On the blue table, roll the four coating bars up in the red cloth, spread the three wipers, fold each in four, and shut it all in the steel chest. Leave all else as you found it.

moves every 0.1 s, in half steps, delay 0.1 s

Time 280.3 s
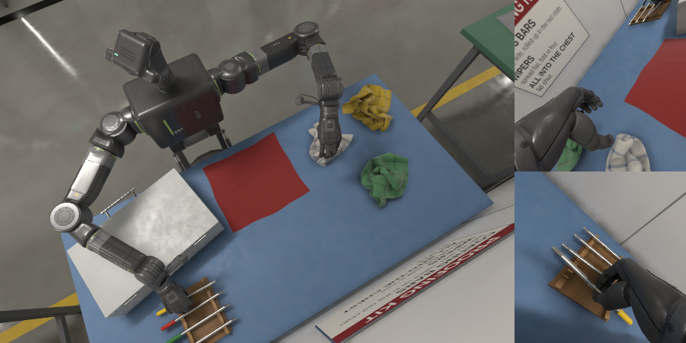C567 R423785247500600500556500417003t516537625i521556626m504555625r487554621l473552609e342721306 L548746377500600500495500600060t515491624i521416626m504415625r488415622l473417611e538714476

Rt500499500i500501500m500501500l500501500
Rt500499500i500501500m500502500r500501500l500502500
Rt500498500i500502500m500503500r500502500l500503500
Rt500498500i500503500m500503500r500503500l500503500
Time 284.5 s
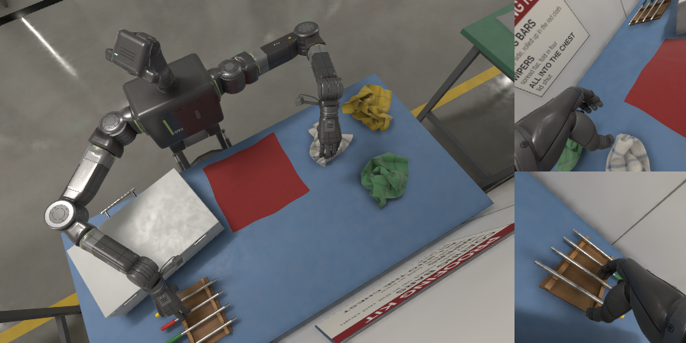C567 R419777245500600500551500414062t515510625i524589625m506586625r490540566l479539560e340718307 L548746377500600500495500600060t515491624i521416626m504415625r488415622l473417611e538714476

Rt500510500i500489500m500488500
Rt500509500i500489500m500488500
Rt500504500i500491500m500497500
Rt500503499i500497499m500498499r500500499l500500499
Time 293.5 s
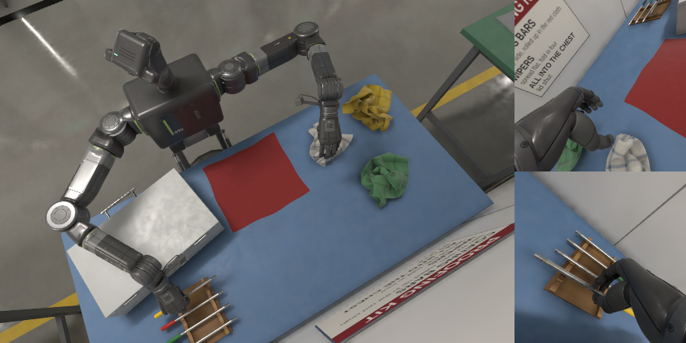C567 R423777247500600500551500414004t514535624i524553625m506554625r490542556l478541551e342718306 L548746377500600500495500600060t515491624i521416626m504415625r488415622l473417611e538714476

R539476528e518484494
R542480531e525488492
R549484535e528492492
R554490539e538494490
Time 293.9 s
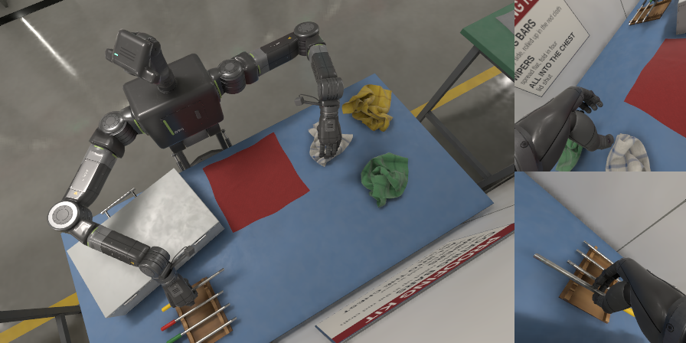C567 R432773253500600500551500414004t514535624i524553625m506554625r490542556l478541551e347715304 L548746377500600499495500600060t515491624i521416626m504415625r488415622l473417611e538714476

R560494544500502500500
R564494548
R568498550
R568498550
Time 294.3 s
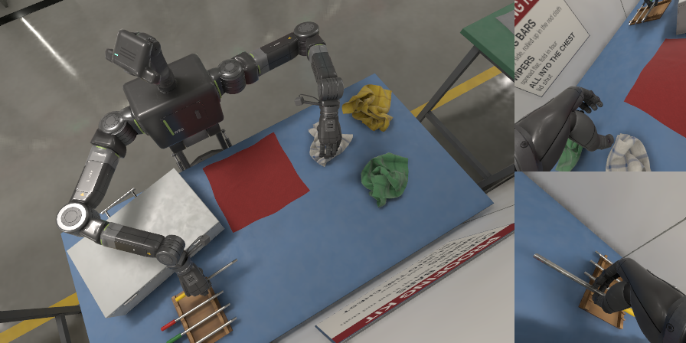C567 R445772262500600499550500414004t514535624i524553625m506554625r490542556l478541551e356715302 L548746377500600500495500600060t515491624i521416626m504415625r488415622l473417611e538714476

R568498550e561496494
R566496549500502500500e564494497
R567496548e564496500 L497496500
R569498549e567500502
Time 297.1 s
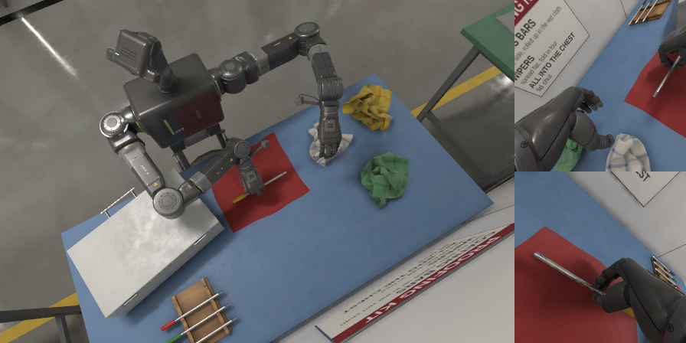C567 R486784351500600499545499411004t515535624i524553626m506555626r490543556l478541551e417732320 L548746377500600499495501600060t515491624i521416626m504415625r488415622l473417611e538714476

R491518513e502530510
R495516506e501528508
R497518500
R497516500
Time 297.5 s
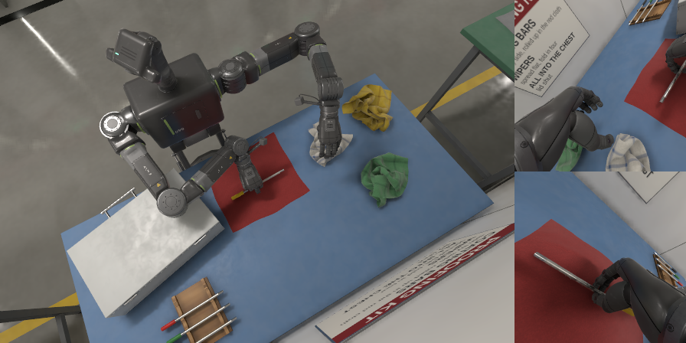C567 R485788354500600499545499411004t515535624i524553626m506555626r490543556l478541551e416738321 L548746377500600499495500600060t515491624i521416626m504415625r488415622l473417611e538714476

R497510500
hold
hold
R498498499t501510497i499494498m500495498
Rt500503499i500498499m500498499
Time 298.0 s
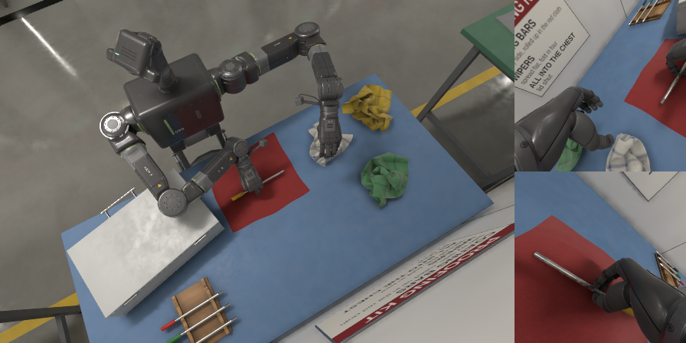C567 R485790354500600500545500411004t515535624i524553626m506555626r490543556l478541551e416738321 L548746377500600499495501600060t515491624i521416626m504415625r488415622l473417611e538714476

Rt500499500i500501500m500501500
Rt500499500m500501500
Rt500499500i499502500m500502500
Rt500498500i500502500m500502500
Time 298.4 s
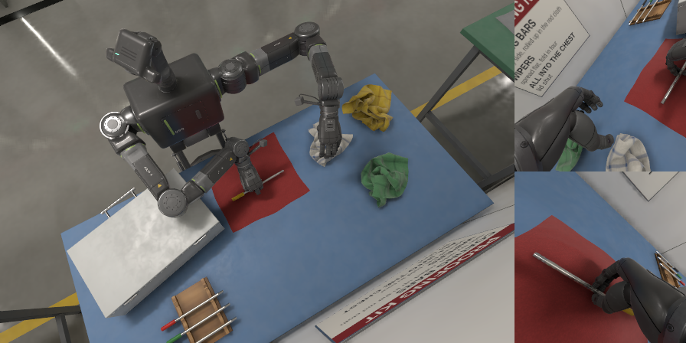C567 R485790354500600500545500411008t515533624i524555626m507556626r490543556l478541551e416738321 L548746377500600499495501600060t515491624i521416626m504415625r488415622l473417611e538714476

Rt500497500i500506500m500506500r500499501l500499501
Rt500499500i500506500r500499502l501498503
Rr500500505l501498505
Rr500499504
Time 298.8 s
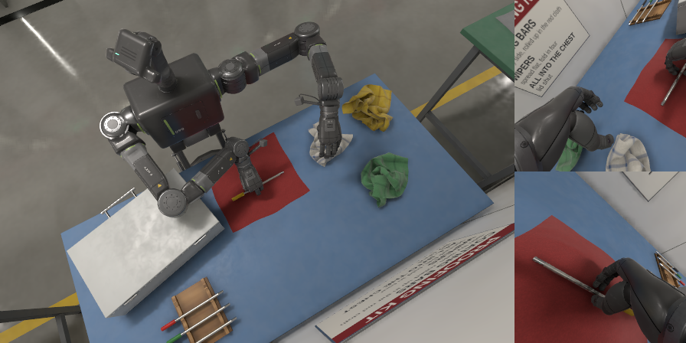C567 R485790354500600500545500411015t514531624i524561626m507562626r490542557l478540553e416738321 L548746377500600499495501600060t515491624i521416626m504415625r488415622l473417611e538714476

Rr500499506
Rr500499505l500500502
Rm500499499r500499504
Rr500500502l500500502
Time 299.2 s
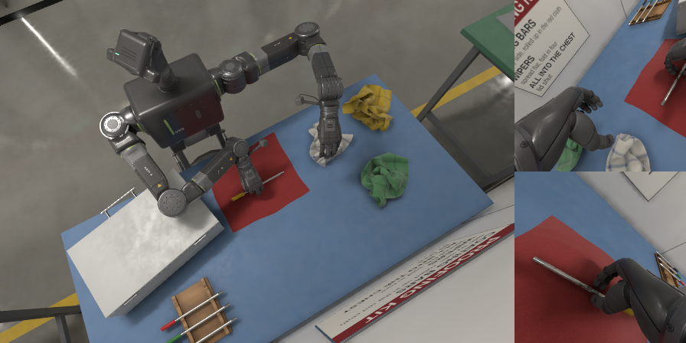C567 R485790354500600500545500411016t515531624i524562626m507562626r490541564l479539557e416738321 L548746377500600499495501600060t515491624i521416626m504415625r488415622l473417611e538714476

R498500499
Rl500500502
hold
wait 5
R498482499
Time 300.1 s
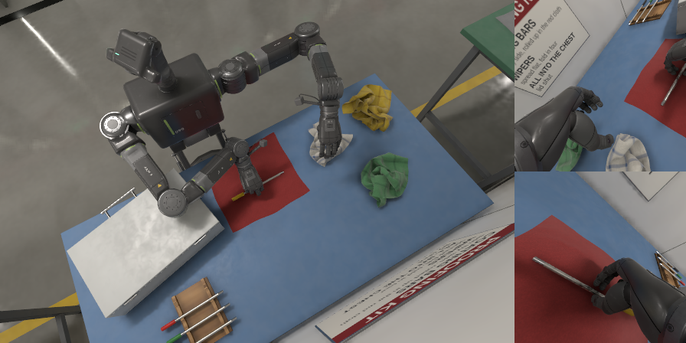C567 R485790354500600500545500411015t515531624i524562626m507561625r490541566l478539560e416739321 L548746377500600499495501600060t515491624i521416626m504415625r488415622l473417611e538714476

R498464496
R502456489
R508458475t500498500i500503500m500503500
R518462452t500495500i500505500m500506500
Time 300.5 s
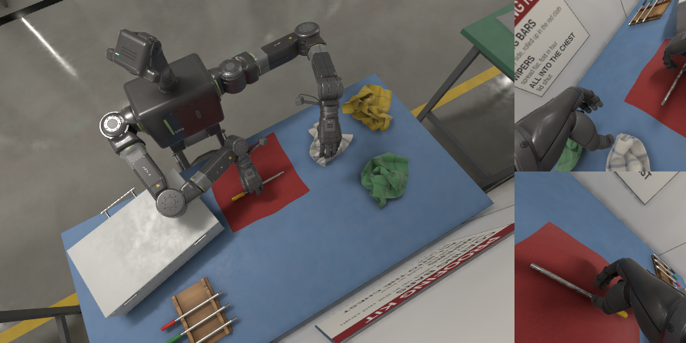C567 R486782352500600499545500411016t515531624i524562626m507562625r490541566l478539560e416735320 L548746377500600499495501600060t515491624i521416626m504415625r488415622l473417611e538714476

R526466430i500505500e486470483
R533472410500498500500e483468480
R538472398e482470481
R533476394500496500500e485476484
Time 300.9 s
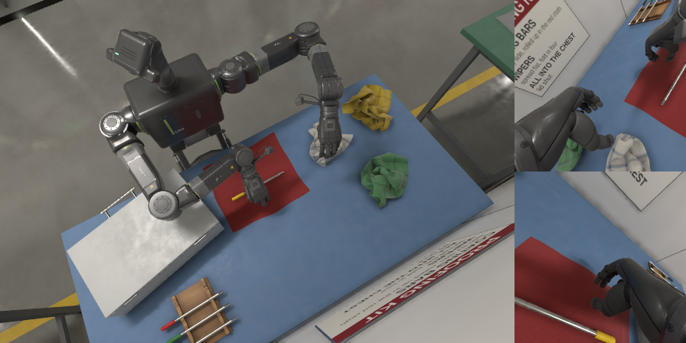C567 R493777334500600500546500411026t514527624i524567626m507567625r490541566l478539560e412729316 L548746377500600500495500600060t515491624i521416626m504415625r488415622l473417611e538714476

R525478397e482480484
R508484399e473486482
R493488398500498497500e467490480
R478492399
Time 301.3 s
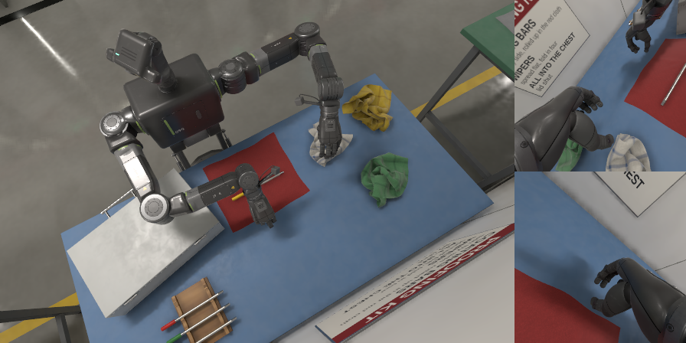C567 R496773313500600500547500412026t514527624i524567626m507567625r490541566l478539560e407726312 L548746377500600499495501600060t515491624i521416626m504415625r488415622l473417611e538714476

R470494400498496499500
R469494402
R466494402500498500500
R462496406
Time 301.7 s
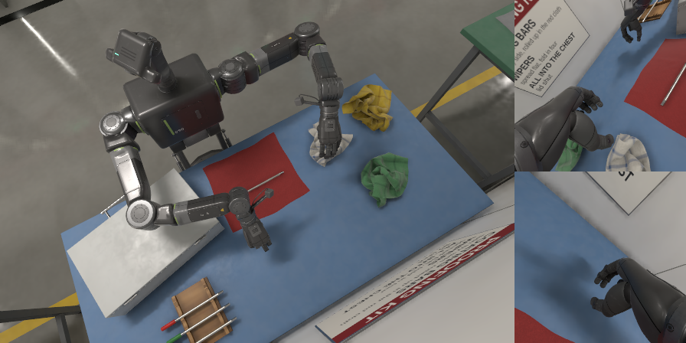C567 R490773293500600500549500413026t514527624i524567626m507567625r490541566l478539560e398725308 L548746377500600500495500600060t515491624i521416626m504415625r488415622l473417611e538714476

R454496410500498500500e453494484
R440498416e446496483
R426498420498498499500e433498482
R417498425e425498483
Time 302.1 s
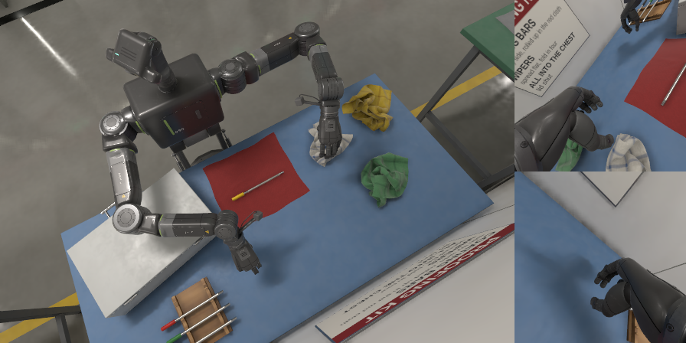C567 R478772275500600500550500414026t514527624i524567626m507567625r490541566l478539560e386725304 L548746377499600499495500600060t515491624i521416626m504415625r488415622l473417611e538714476

R410498430e422498486
R407500430e420500492
R406500432e425500496
R404500430500498500500e430498498
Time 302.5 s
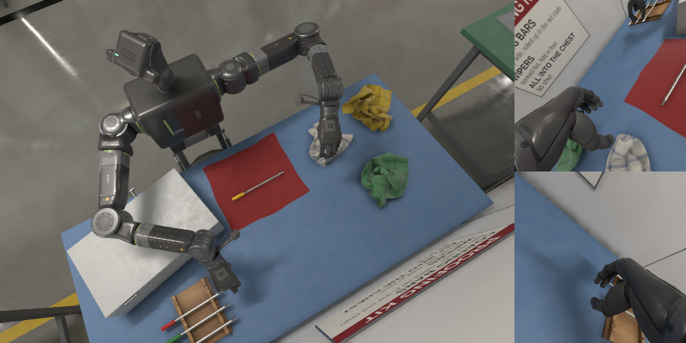C567 R460773260500600499551499414026t514527624i524567626m507567625r490541566l478539560e370724302 L548746377500600499495501600060t515491624i521416626m504415625r488415622l473417611e538714476

R406500432
R407500430
R408502432
R413504435
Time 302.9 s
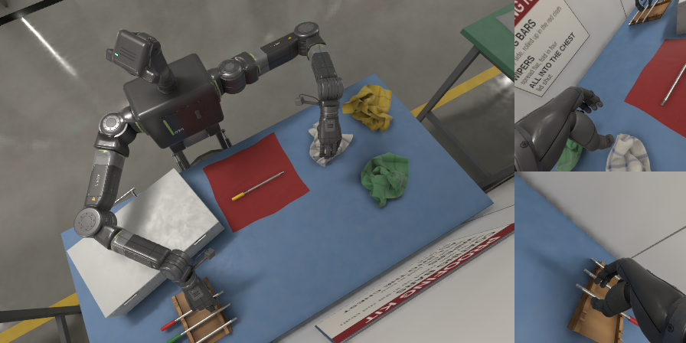C567 R441773246500600499551500414026t514527624i524567626m507567625r490541566l478539560e357725303 L548746377499600499495500600060t515491624i521416626m504415625r488415622l473417611e538714476

R425506443
R440516456
R457524468e487504502
R474528481
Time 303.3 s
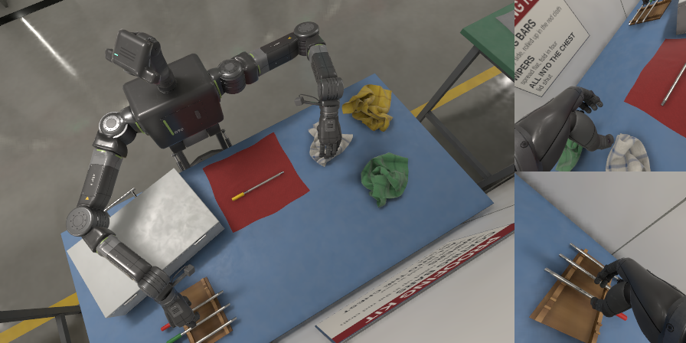C567 R429777236500600500551500414026t514527624i524567626m507567625r490541566l478539560e352726304 L548746377500600500495500600060t515491624i521416626m504415625r488415622l473417611e538714476

R484528488500500500500
R488532495
R494530498
R497528500
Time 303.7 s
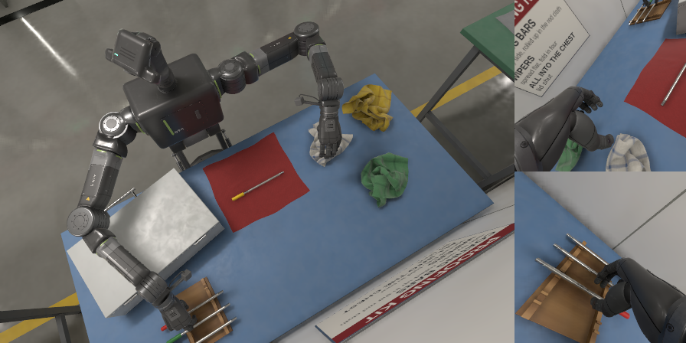C567 R426783234500600500552500414026t514527624i524567626m507567625r490541566l478539560e352729304 L548746377500600500495500600060t515491624i521416626m504415625r488415622l473417611e538714476

R497524500
R499514502
hold
R500498500
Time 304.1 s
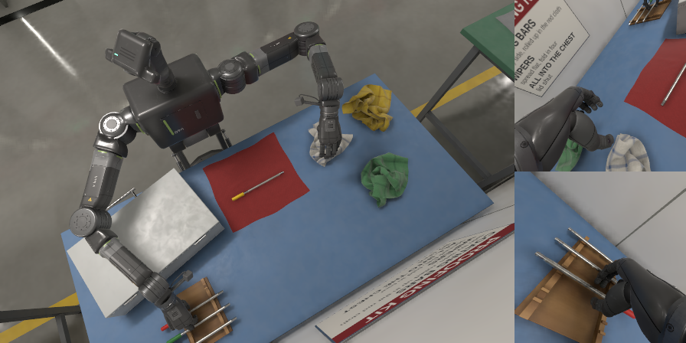C567 R426787234500600500551500414026t514527624i524567626m507567625r490541566l478539560e352730304 L548746377500600500495500600060t515491624i521416626m504415625r488415622l473417611e538714476

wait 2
Rt501506500i500494500m500496500
hold
Rt500506500i500494500m500495500
Rt500504500i500494500m500495500
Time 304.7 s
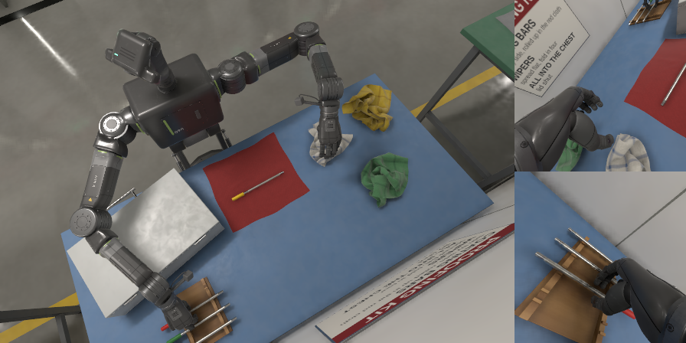C567 R426787234500600500551500414017t515531624i524562626m507564625r490541566l478539560e352730304 L548746377500600500495500600060t515491624i521416626m504415625r488415622l473417611e538714476

Rt500504500i500494500m500495500
Rt500505500i500493500m500495500
Rt500500499i500493499m500495500
Rt500499499i500494499m500495500
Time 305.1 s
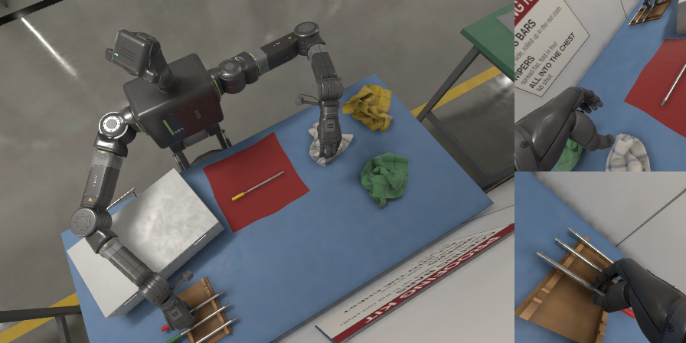C567 R426787234500600500551500414007t515534625i524555626m507558625r490541566l478539560e352730304 L548746377500600500495500600060t515491624i521416626m504415625r488415622l473417611e538714476

Ri500498499m500495500
Rt500501500i499498499m500497500
Rt501508499i499496499m499499499l501500499
Rt501513496i498494498m499497497r500500497l501500497
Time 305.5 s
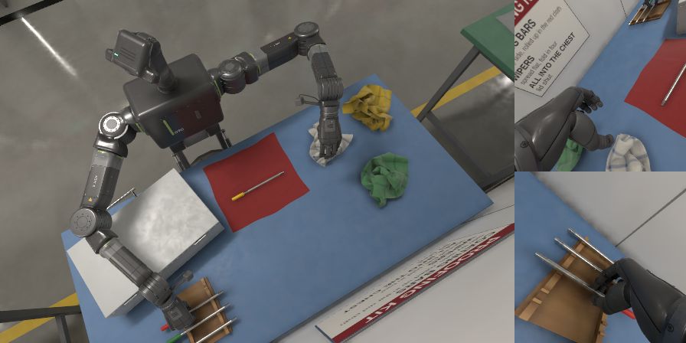C567 R426787234500600500551500414007t515532625i524553626m507553626r490541566l478539560e352730304 L548746377500600500495500600060t515491624i521416626m504415625r488415622l473417611e538714476

Rt501516495i498492497m499495497
Rm500494497r500500497l501500497
Ri498491497m500493497r500500497l501501498
Rl501500498
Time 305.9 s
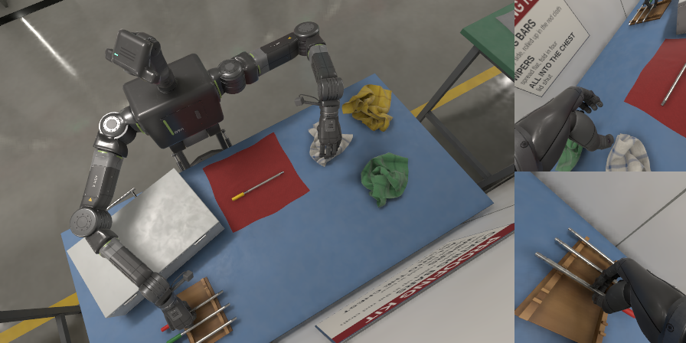C567 R426787234500600500551500414004t515534624i524553626m506554625r490540562l479539556e352730304 L548746377500600500495500600060t515491624i521416626m504415625r488415622l473417611e538714476

Rm499494497r500500497l500500498
hold
Rr499500497l500500498
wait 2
Rr500501499l500501499
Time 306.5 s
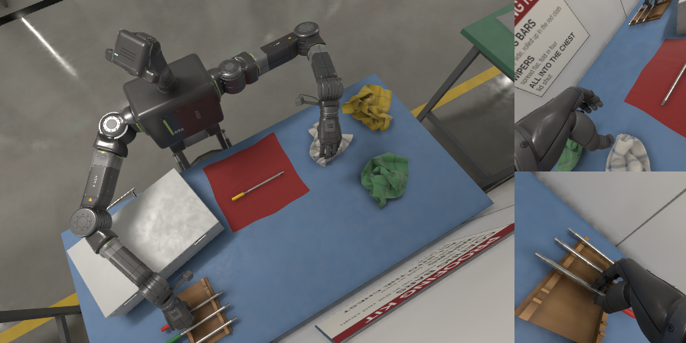C567 R426787234500600500551500414004t515534624i524552626m506553625r490541557l478540552e352730304 L548746377500600500495500600060t515491624i521416626m504415625r488415622l473417611e538714476

hold
hold
Rr500501499l500501499
hold
R497496503
Rr500502499
R499496502
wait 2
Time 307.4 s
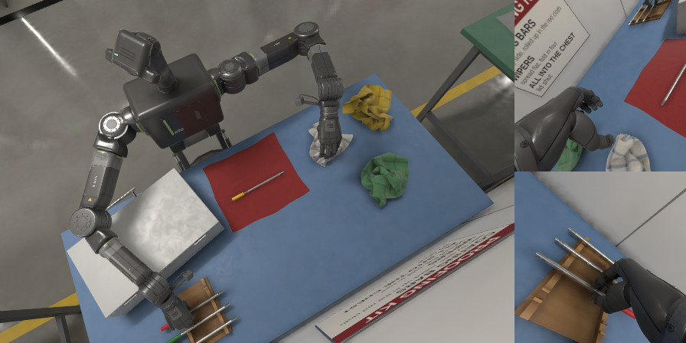C567 R426787234500600500551500414004t515534624i524553626m506553625r490543556l478541551e352730304 L548746377500600500495500600060t515491624i521416626m504415625r488415622l473417611e538714476

hold
R499488502
R499480502
R499474502
R496474502
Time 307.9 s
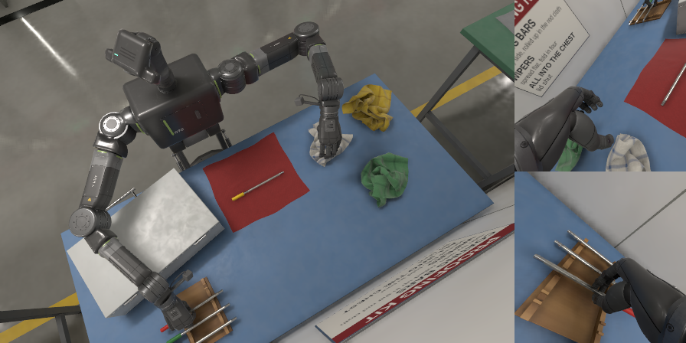C567 R427784234500600500551500414004t514534624i524552626m506554625r490543556l478541551e352729304 L548746377500600500495500600060t515491624i521416626m504415625r488415622l473417611e538714476

R497474500
R497474500
R499482502
hold
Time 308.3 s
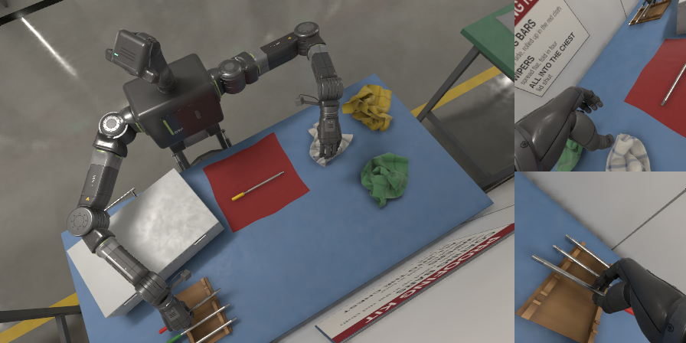C567 R426779234500600500551500414004t514534624i524552626m506554625r490543556l478541551e352727304 L548746377500600500495500600060t515491624i521416626m504415625r488415622l473417611e538714476

hold
hold
hold
R512488510
R526478519
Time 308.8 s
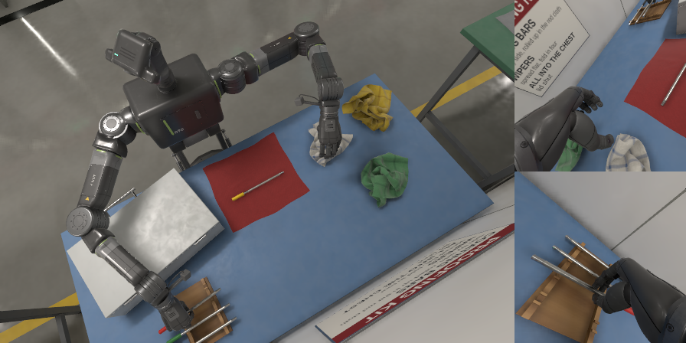C567 R426779234500600500551500414004t514534624i524552626m506554625r490543556l478541551e352727304 L548746377500600500495500600060t515491624i521416626m504415625r488415622l473417611e538714476

R536472526
R533474526e512484495
R538476530e514484496
R539480534
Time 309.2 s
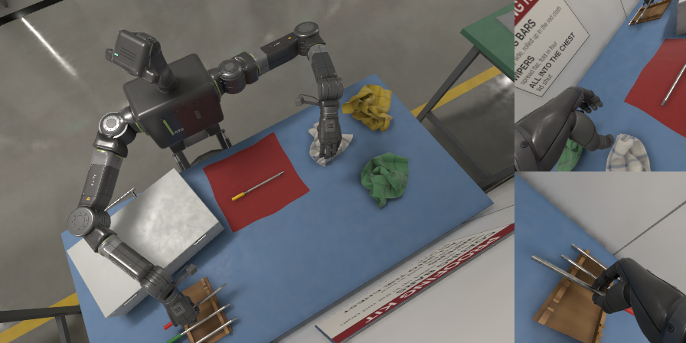C567 R434775239500600500551500414004t514534624i524552626m506554625r490543556l478541551e354725303 L548746377500600500495500600060t515491624i521416626m504415625r488415622l473417611e538715476

R547482541
R550488546
R556492551
R558496555
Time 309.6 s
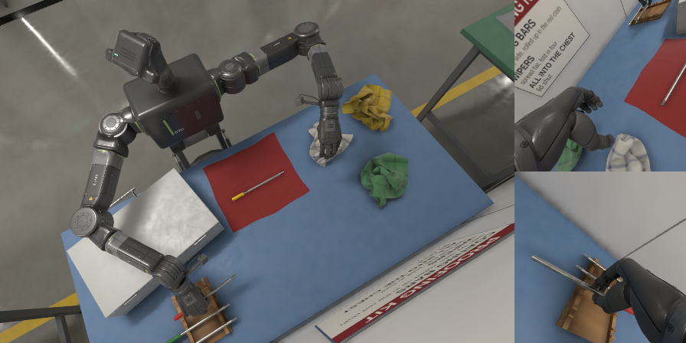C567 R444772248500600500551500414004t514534624i524552626m506554625r490543556l478541551e360724302 L548746377500600500495500600060t515491624i521416626m504415625r488415622l473417611e538714476

R561496558500502500500e539496497
R562496559e545492497
R562496559
R562498559
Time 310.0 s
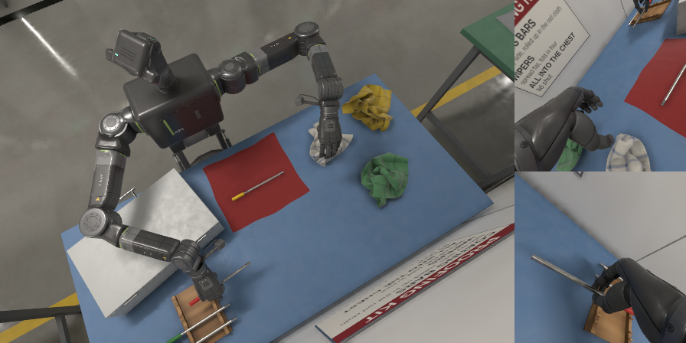C567 R457772260500600500551500414004t514534624i524552626m506554625r490543556l478541551e368724302 L548746377500600500495500600060t515491624i521416626m504415625r488415622l473417611e538715476

R561496558500502500500
R561498558
R561498558
R561498558e559498508
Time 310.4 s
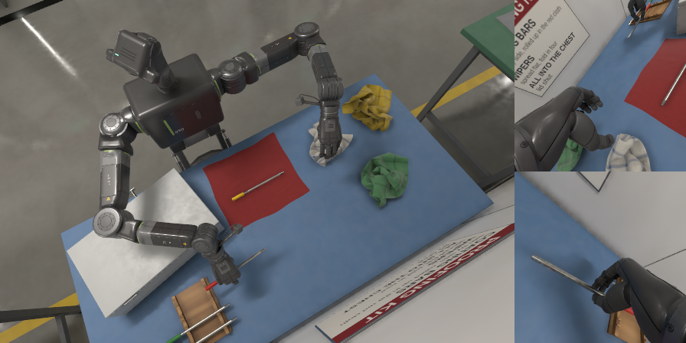C567 R470772272500600500550500413004t514534624i524552626m506554625r490543556l478541551e380725303 L548746377500600500495500600060t515491624i521416626m504415625r488415622l473417611e538715476

R560496559e559494511
R558496561500502500500e559496514
R556498564e559500517
R550502567e557502517
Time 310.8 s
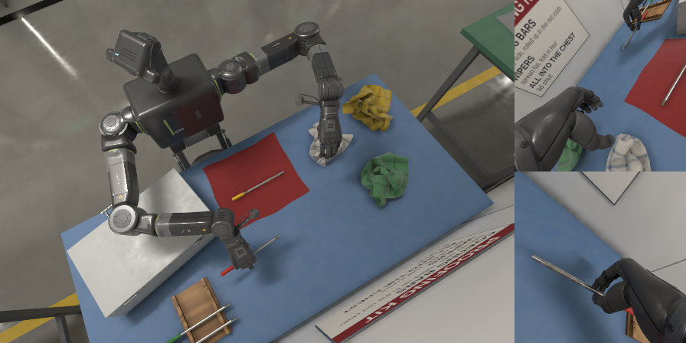C567 R483772284500600500549500413004t514534624i524552626m506554625r490543556l478541551e392724305 L548746377500600500495500600060t515491624i521416626m504415625r488415622l473417611e538714476

R542500571498502499500
R536502578
R529504583500502500500
R523506586
